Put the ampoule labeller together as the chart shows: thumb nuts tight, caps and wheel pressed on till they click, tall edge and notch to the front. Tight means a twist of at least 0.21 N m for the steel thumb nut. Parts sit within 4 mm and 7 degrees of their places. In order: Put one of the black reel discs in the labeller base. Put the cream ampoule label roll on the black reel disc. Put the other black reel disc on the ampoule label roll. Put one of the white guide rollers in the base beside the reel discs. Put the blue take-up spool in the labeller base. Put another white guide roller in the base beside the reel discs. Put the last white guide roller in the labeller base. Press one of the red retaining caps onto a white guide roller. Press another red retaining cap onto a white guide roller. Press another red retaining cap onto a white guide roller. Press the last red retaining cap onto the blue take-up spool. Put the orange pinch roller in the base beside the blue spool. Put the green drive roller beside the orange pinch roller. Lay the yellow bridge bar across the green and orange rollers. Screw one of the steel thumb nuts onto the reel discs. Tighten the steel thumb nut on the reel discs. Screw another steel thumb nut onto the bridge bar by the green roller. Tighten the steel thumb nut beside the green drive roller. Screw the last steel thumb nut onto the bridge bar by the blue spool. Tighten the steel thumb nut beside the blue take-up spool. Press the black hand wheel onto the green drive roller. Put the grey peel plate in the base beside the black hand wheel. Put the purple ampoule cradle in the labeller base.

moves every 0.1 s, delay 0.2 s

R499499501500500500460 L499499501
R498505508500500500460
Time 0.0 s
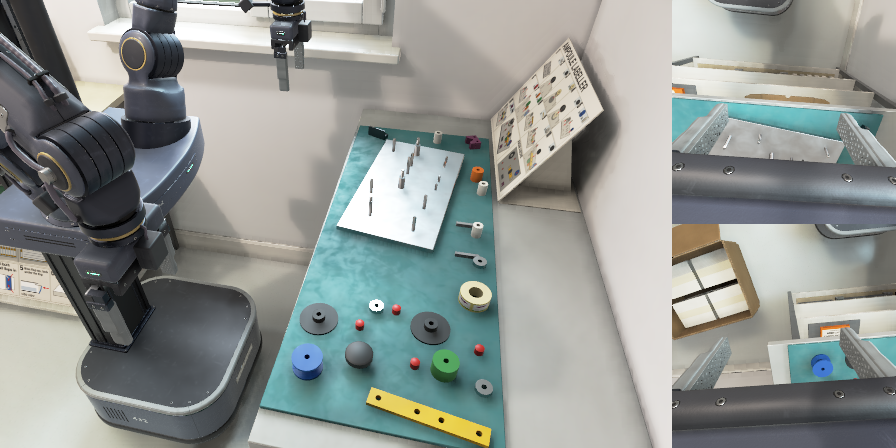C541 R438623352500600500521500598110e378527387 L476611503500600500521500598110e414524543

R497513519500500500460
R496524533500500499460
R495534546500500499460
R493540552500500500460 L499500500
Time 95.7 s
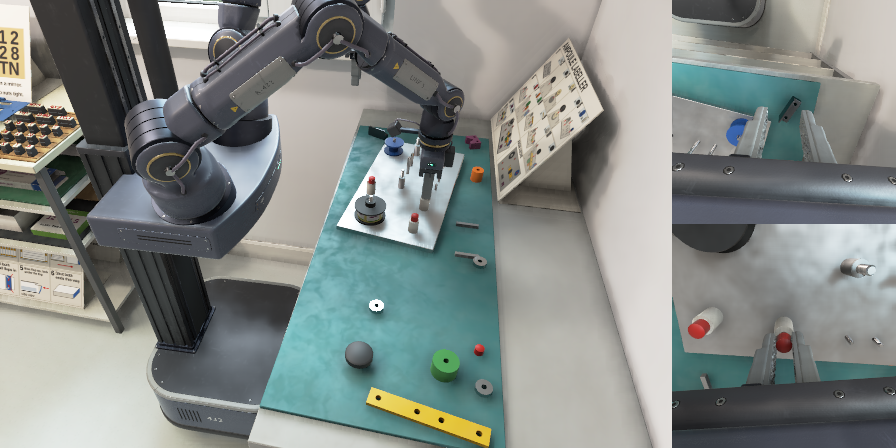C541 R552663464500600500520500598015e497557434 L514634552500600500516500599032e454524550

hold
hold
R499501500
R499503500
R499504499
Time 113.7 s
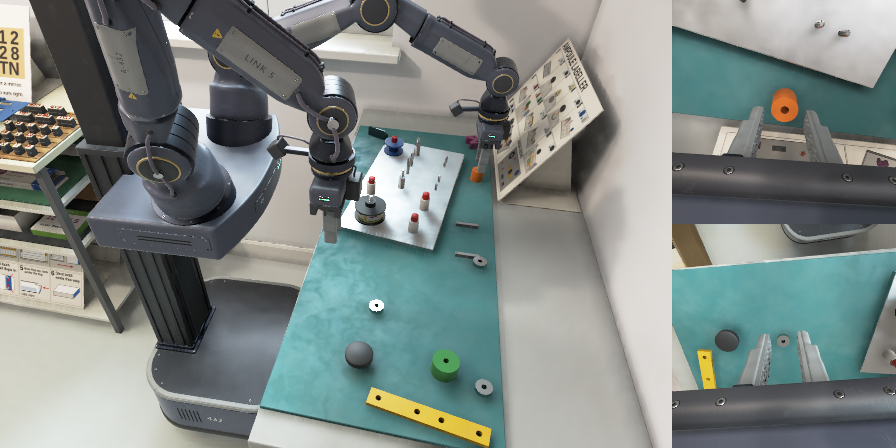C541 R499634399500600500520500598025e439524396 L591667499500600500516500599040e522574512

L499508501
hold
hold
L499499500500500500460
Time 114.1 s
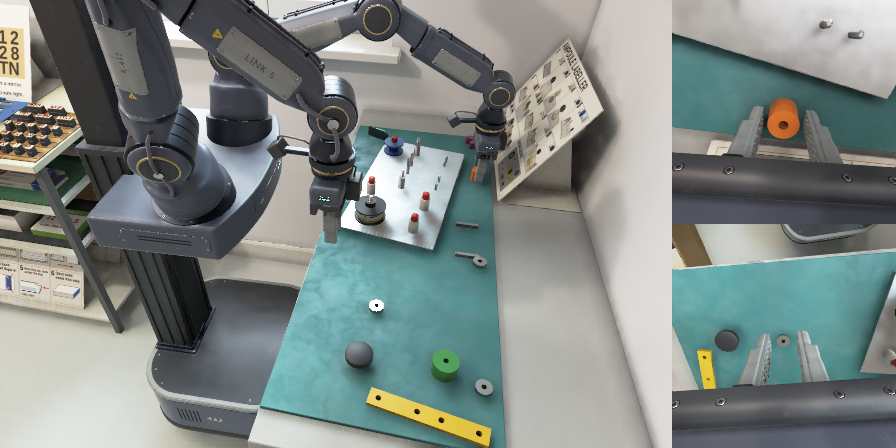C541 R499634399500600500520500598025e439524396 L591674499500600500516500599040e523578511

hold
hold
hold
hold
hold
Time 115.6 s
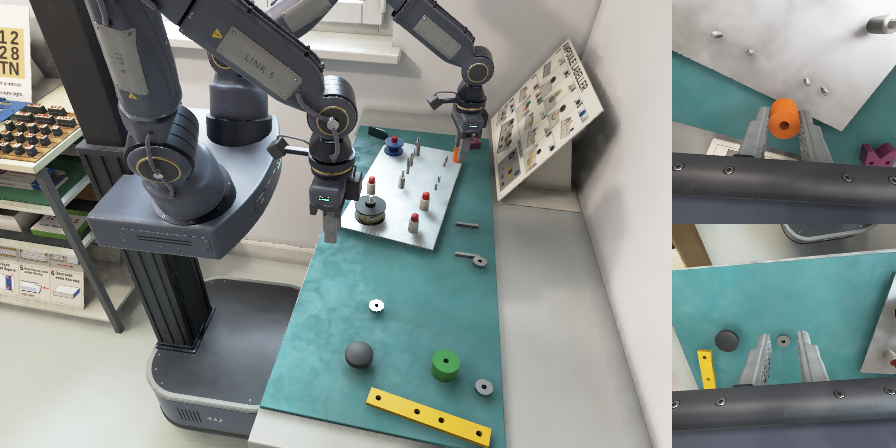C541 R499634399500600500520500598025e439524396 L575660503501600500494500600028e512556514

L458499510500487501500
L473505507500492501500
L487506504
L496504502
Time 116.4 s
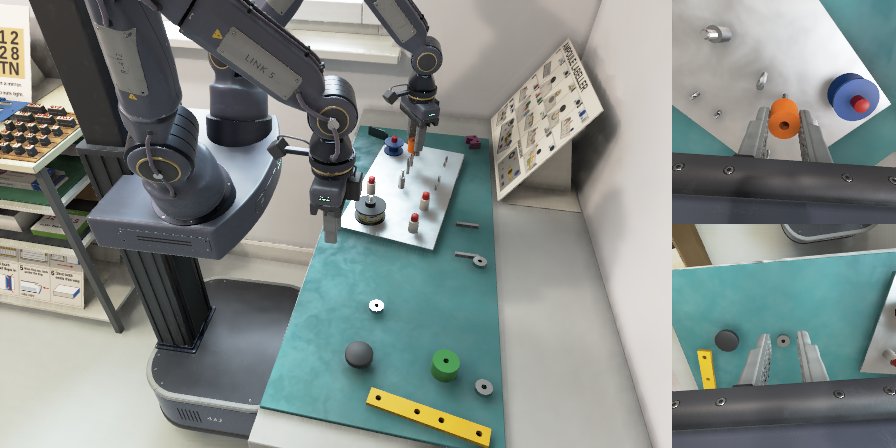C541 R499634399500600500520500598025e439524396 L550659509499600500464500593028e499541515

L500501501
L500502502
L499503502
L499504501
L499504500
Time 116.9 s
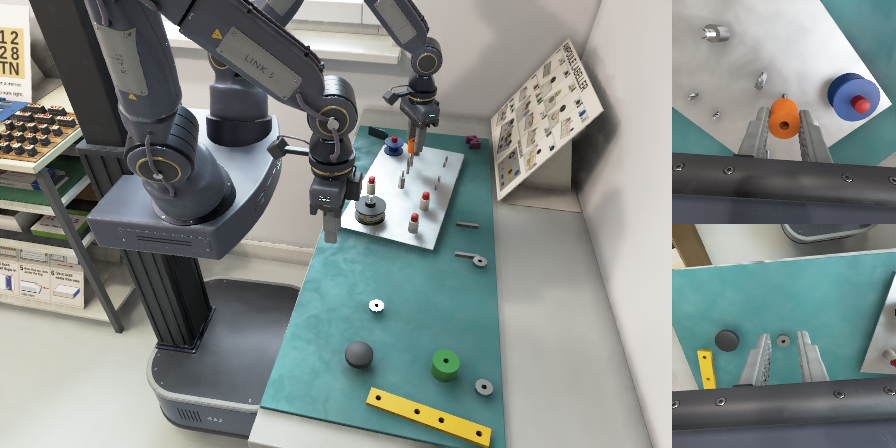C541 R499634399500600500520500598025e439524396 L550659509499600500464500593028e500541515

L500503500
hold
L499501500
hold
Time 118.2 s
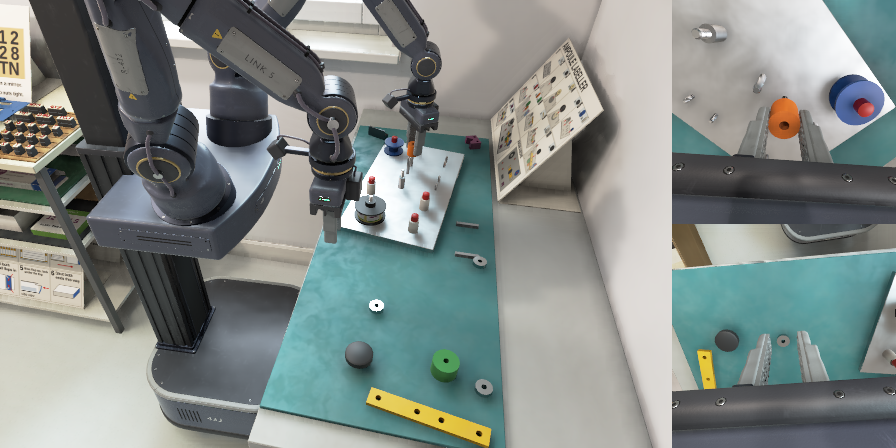C541 R499634399500600500520500598025e439524396 L550662509500600500464500593028e501542515

L499518500
L499514500
L499509500500500499514
L499504500500500499507
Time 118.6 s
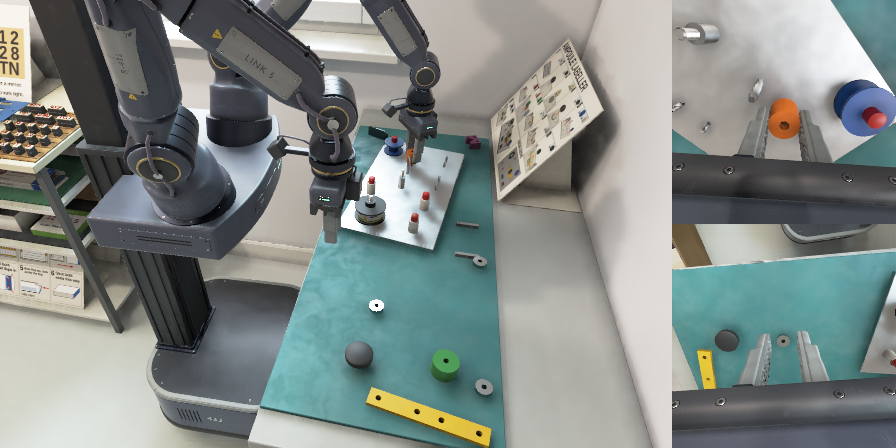C541 R499634399500600500520500598025e439524396 L550668509499600500464500593028e504546514

hold
hold
hold
hold
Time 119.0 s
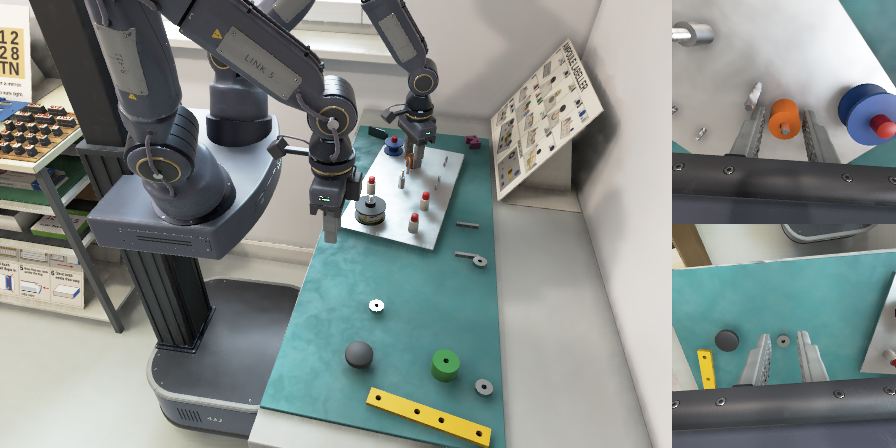C541 R499634399500600500520500598025e439524396 L550671509500600500464500593035e506547514

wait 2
R509505492500500500529 L499489500500500500503
R521511483 L498478502
R534519472 L493471509
R543524465 L484469519
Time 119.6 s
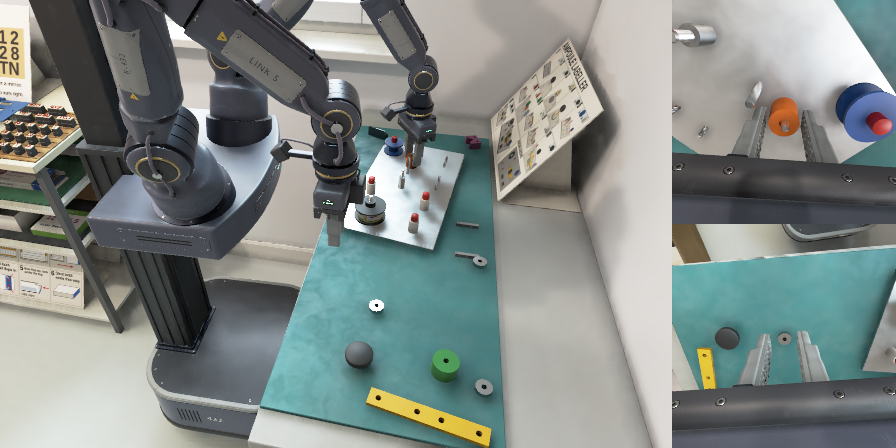C541 R502635397500600500520500598025e441525396 L550668509500600500464500593035e505547514

R547528461 L475468531
R547528461 L469469539
R547529461 L466472543
R547530462 L464474544500501501500
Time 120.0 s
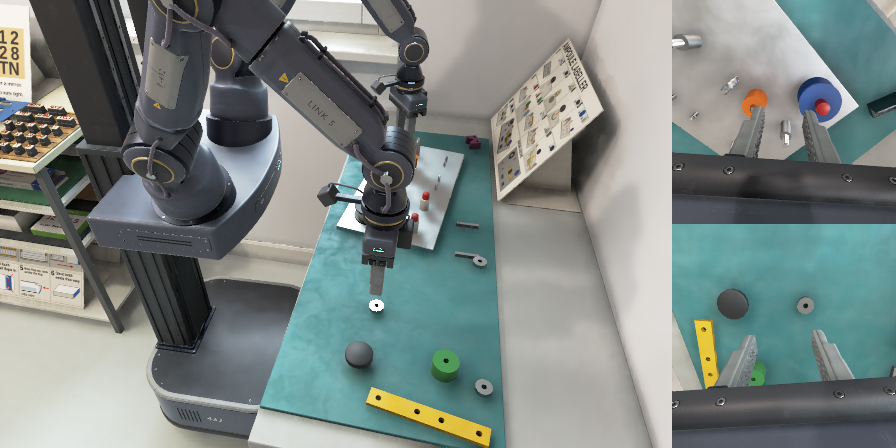C541 R520646382499600500520500598054e461533393 L543655519500600500464500593038e495537521

R544530464 L463475545
R539529468 L463476546
R527524478 L463478546501501500500
R516518486 L463479546
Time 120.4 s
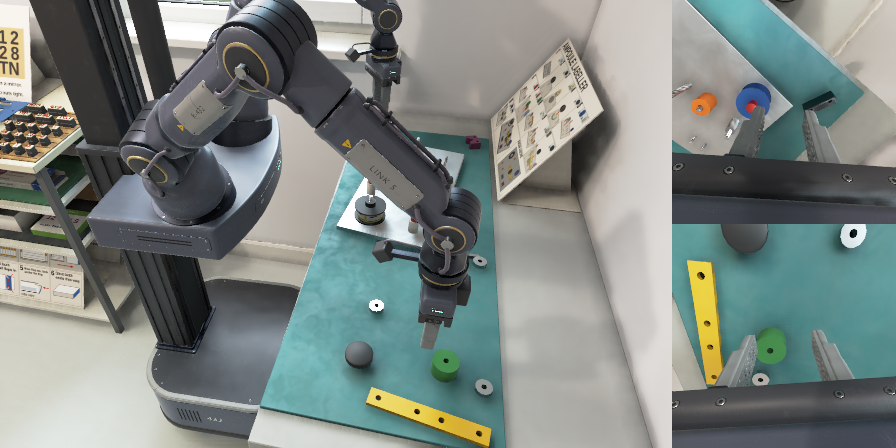C541 R540659366499600500520500598054e480550386 L528644538500600499465501594038e477527535

R507508494 L465482543
L470485539
L477491530
L485496519
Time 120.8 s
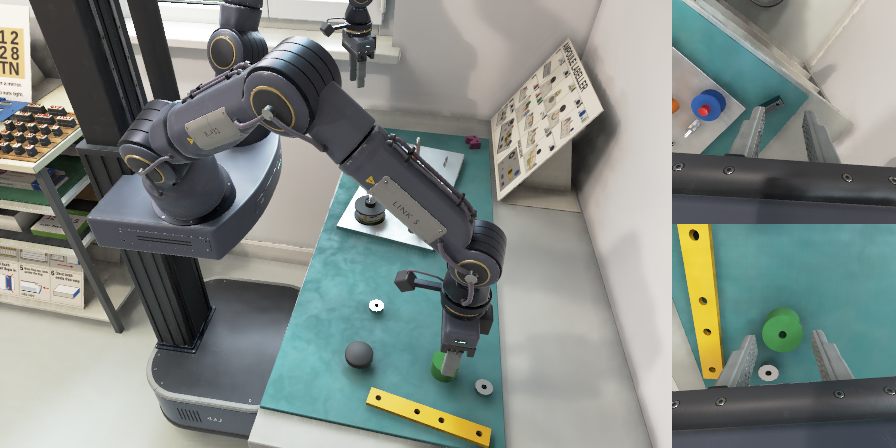C541 R546666361499600500520500598054e487560383 L513636556501600500466500594038e458524547

R500500500 L492499509
hold
hold
hold
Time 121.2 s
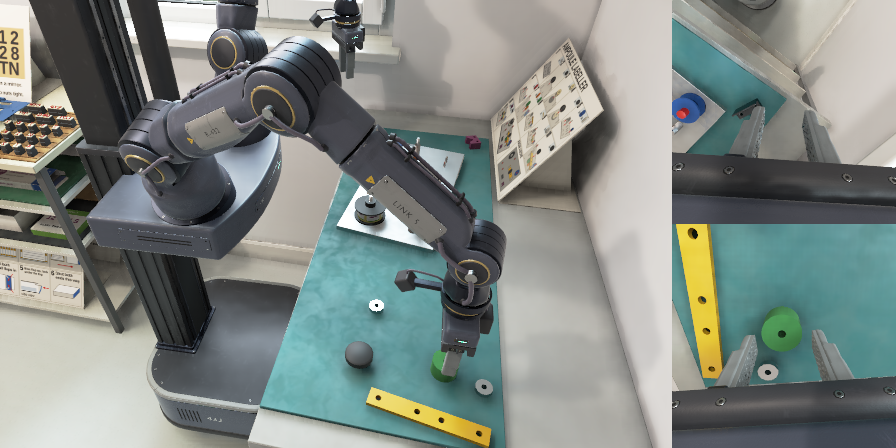C541 R546666361500600500520500598054e488560383 L508634563500600500466500594038e449524551

R498508499
R498517499
R498519499 L500499500
R499515500
R499508500
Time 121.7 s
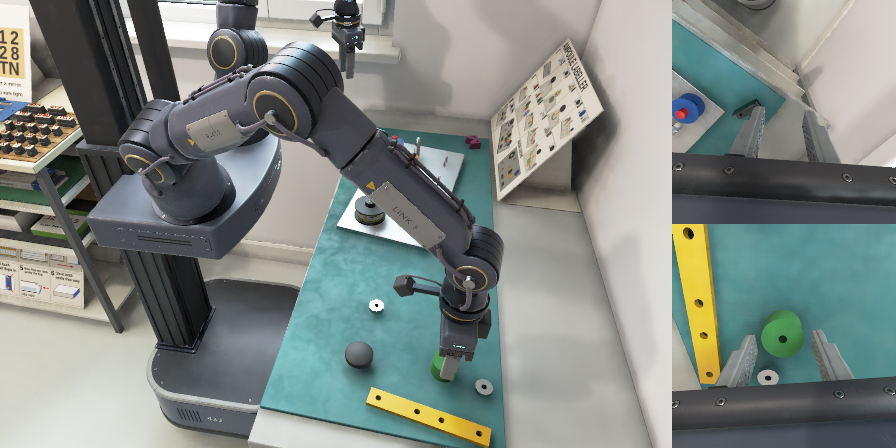C541 R546670360500600500520500598054e489563383 L508634563500600500466500594038e449524551

hold
hold
R499499500500500499460
R499499500500500500460
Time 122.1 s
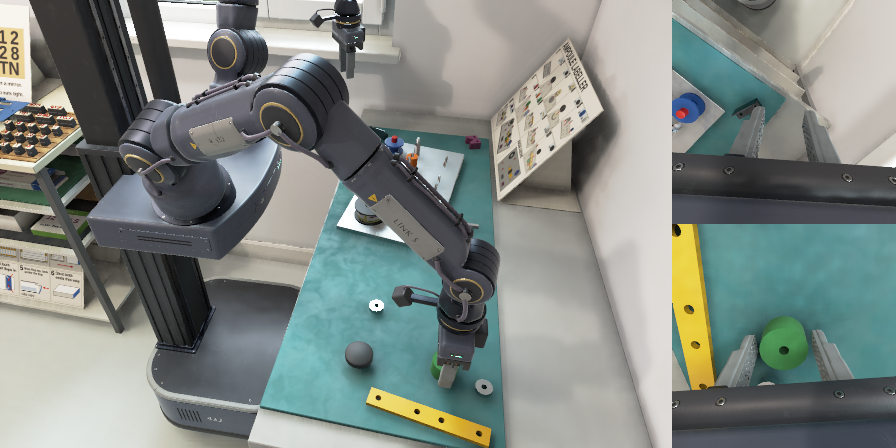C541 R546674360500600500520500598054e490565382 L508634563500600500466500594038e450524551

R499499500500500500460
R500499501500500500460
R499499500500500500490
R499499500500500500490
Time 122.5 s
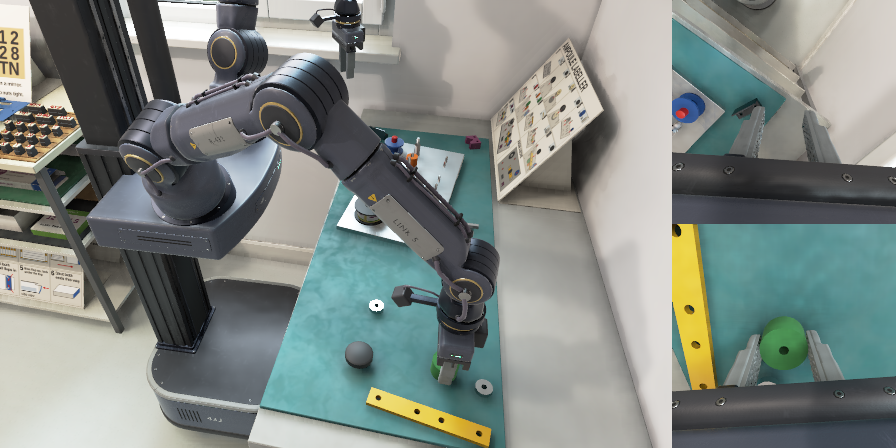C541 R546674360500600500520500598043e490565382 L508634563500600500466500594038e450524551

R499499500500500500490
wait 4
R499490504
R499480511500498500500
R500475528500495500500
R499476546500492500500
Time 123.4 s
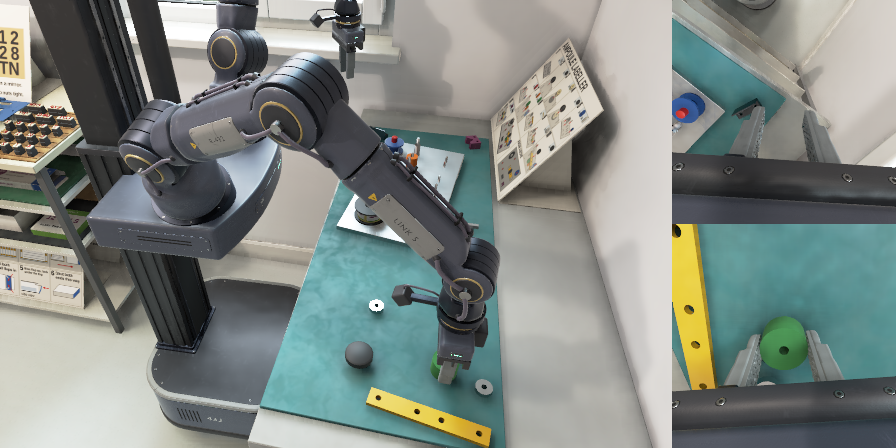C541 R546673361500600500520500598042e489564383 L508634563500600500466500594038e450524551

R499480558500490500500
R499484561500489500500
R500487563500487500500
R500488564501486500500
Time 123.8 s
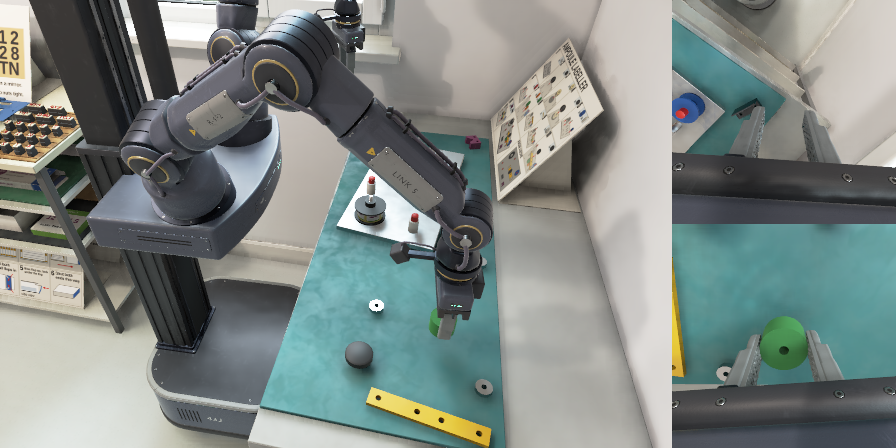C541 R546663378500600500509500600042e487554391 L508634563500600500466500594038e450524551

R499489564501485500500
R499491565500484500500
R499492565500484500500
R499493564500483500500
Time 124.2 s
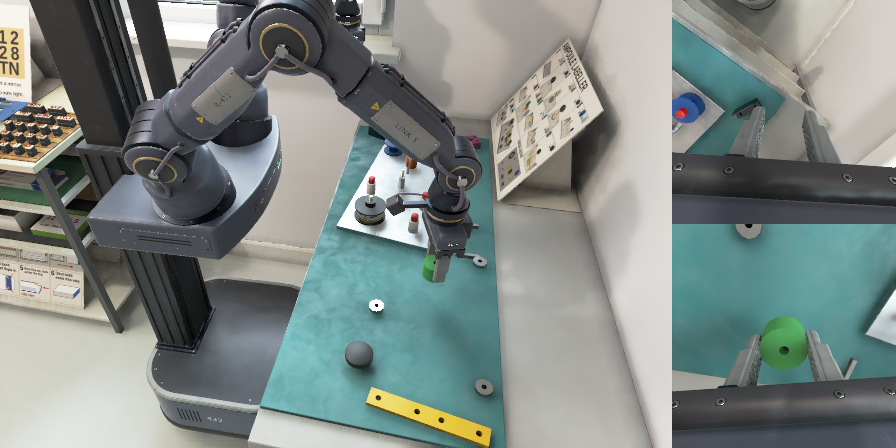C541 R546658405500600500489500599042e487548402 L508634563500600500466500594038e450524551

R499493565501483500500
R499494563501484500500
R500494565500483500500
R499495563500484500500
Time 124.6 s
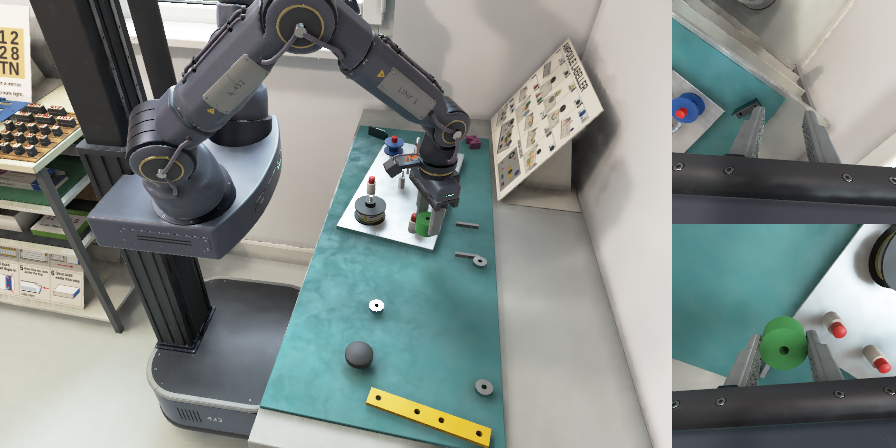C541 R546655433500600500465500594042e489546414 L508634563500600500466500594038e450524551

R499496563500485500500
R499496564501485500500
R499497564501486499500
R499498562501488499500
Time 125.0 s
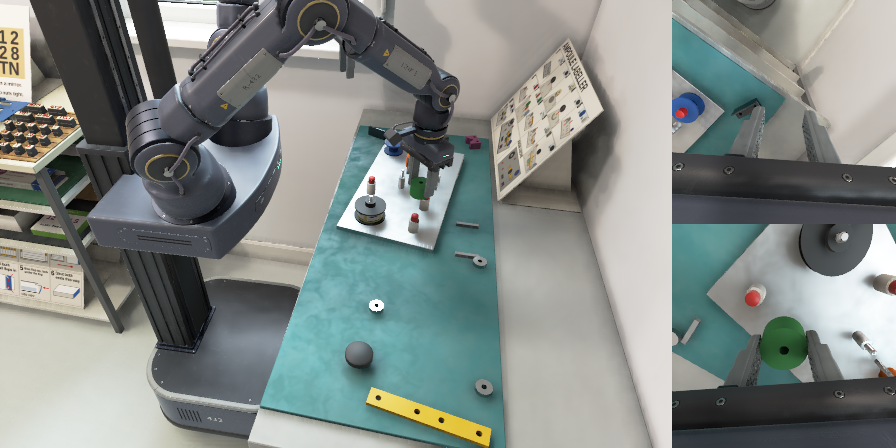C541 R546653460500600500444500583042e492549428 L508634563500600500466500594038e450524551

R499500560500489500500
R500502556500491500500
R499504542501494499500
R499505528501496499500
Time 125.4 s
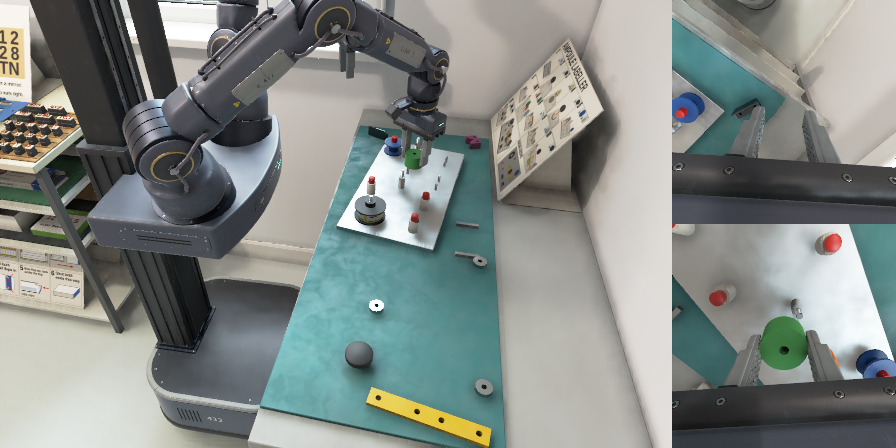C541 R546653488500600500429500571042e494556444 L508634563500600500466500594038e450524551

R499504512
R499503503
R500501500
hold
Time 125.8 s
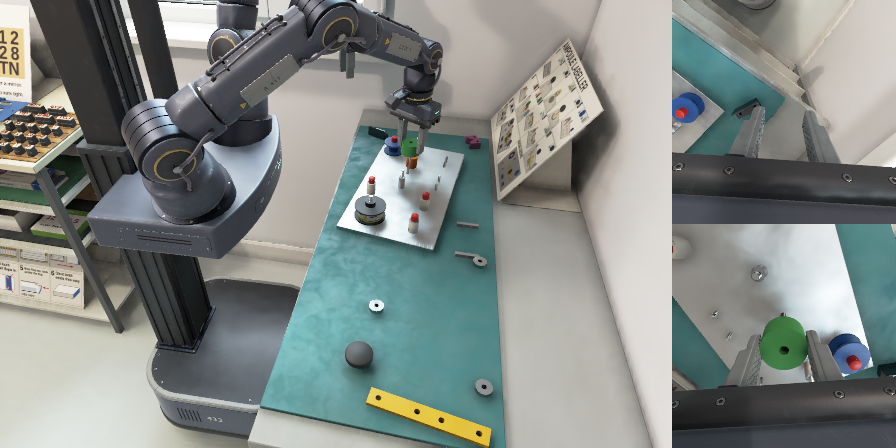C541 R547655501500600500425500566042e495562452 L508634563500600500466500594038e449524551

hold
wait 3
R498499498
R498499497
hold
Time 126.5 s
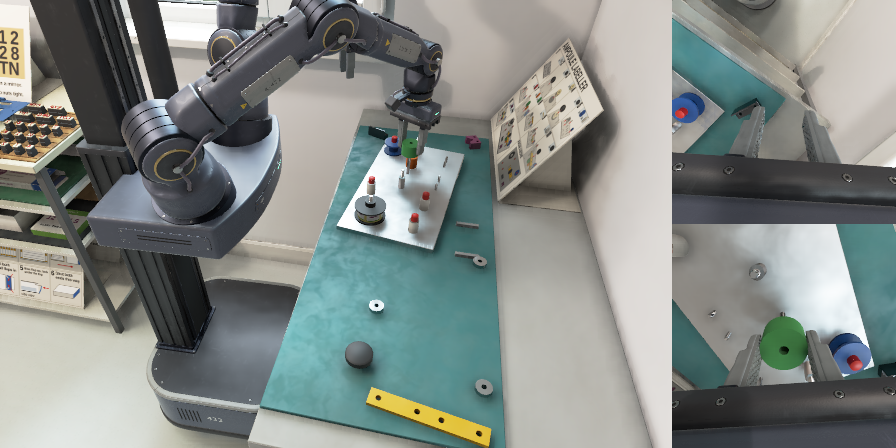C541 R547656501500600500425500566042e495562452 L508634563500600500466500594038e450524551

hold
hold
R499500499
R498502498
R498504498
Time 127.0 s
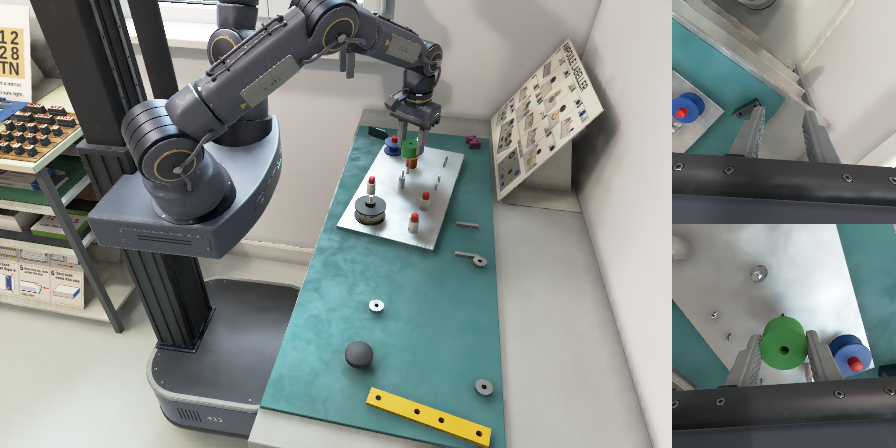C541 R547656500500600500425500566042e495562452 L508634563500600500466500594038e450524551

R499504499
R499503499
R499502499
R499502499
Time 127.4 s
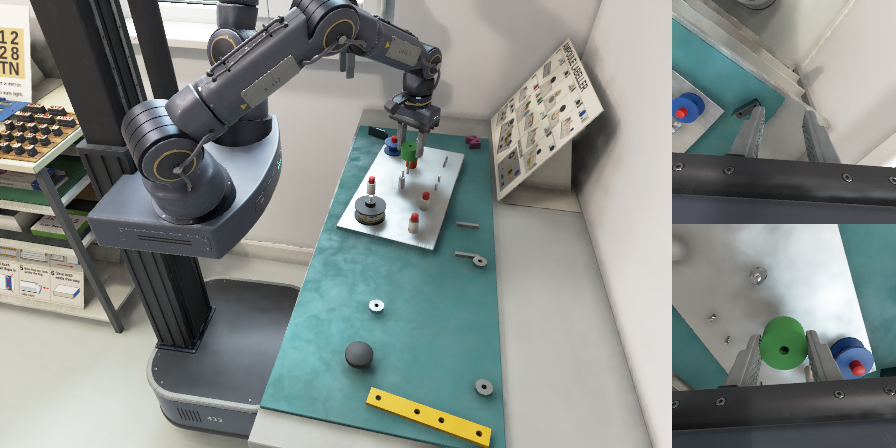C541 R546658500500600500425500566042e495563452 L508634563500600500466500594038e450524551

hold
hold
hold
R499507499
R499515499
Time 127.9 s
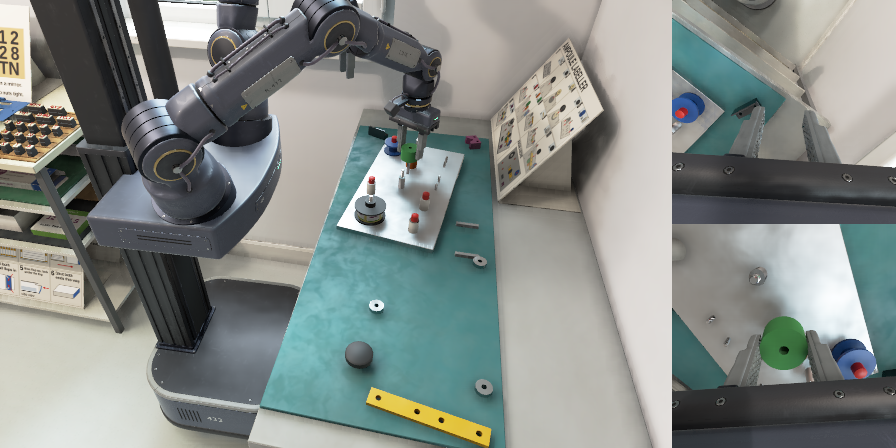C541 R546659500500600500425500566042e496563452 L508634563500600500466500594038e450524551

R499522499
R499522499500500500500
R499518499
R499512500500500500514
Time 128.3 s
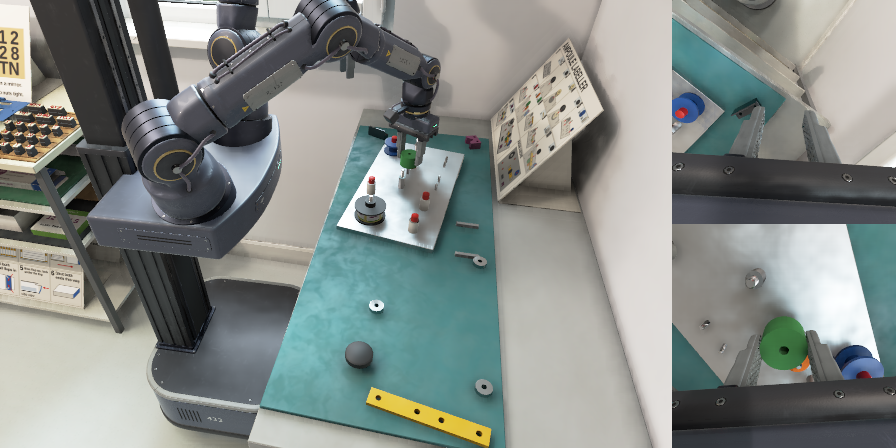C541 R546664500500600500425500566042e497566453 L508634563500600500466500594038e450524551

R499505500500500500507
hold
hold
hold
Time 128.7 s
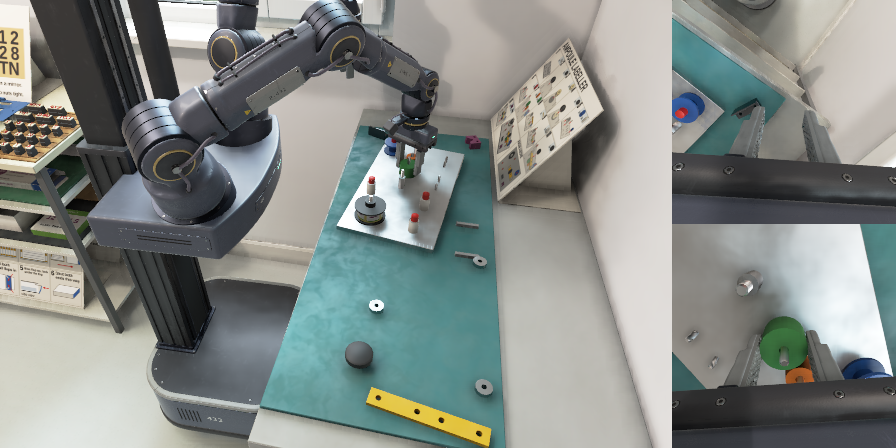C541 R546670500500600500425500566042e498570454 L508634563500600500466500594038e450524551

hold
hold
hold
R499488499500500500504
R499478496
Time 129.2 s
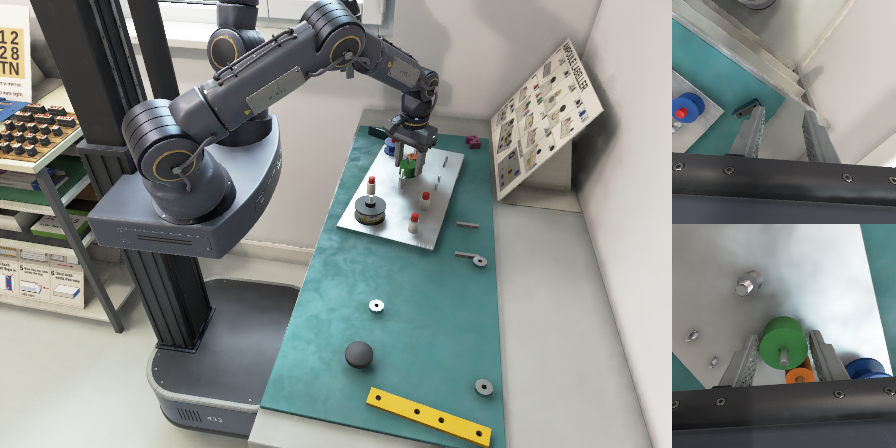C541 R546670500500600500425500566049e498570454 L508634563500600500466500594038e450524551

R498473484500502499500
R496477468500505500489
R496481450500508500500
R496486439500510500500
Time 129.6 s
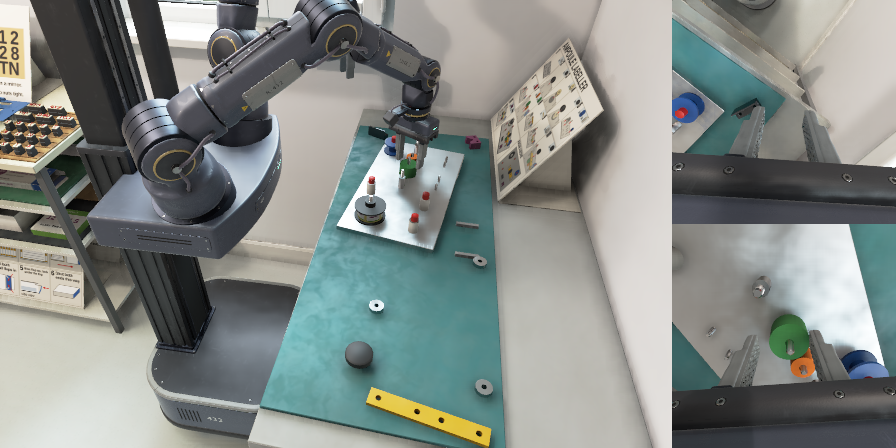C541 R546662496501600500426500567053e497564452 L508634563500600500466500594038e450524551

R496490435500512500500
R495492434500513500500
R495494436500513501500
R495496435500514501500
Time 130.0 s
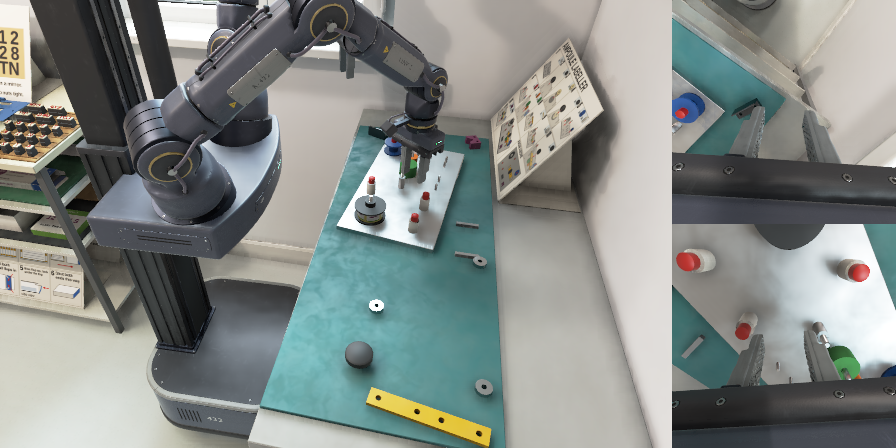C541 R545657471501600500438500578038e493552436 L508634563500600500466500594038e450524551

R495498435499516500500
R495498433499517500500
R495498433500517500500
R495500434500516500500
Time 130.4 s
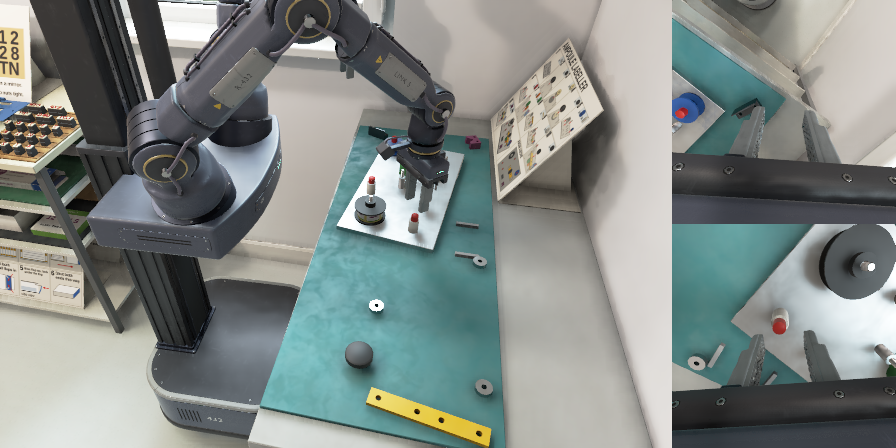C541 R543656443500600500456500590038e489546421 L508634563500600500466500594038e450524551

R495501435500517500500
R495501435500517500500
R495501434500517500500
R495502435499516500500
